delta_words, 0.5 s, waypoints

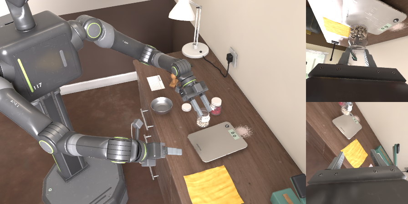R -2 806 631, 69 61 38, 72 -59 -36, 78. L 156 869 894, 41 58 -70, 82 10 57, 40. Camera 1038, -5 67 74, 100 7 0

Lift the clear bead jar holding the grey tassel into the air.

R left 18 down 100 away 24 tipaway 25 cw 17 tipright 1 L left 100 down 19 near 152 tipnear 11 cw 25 tipright 9 close 6
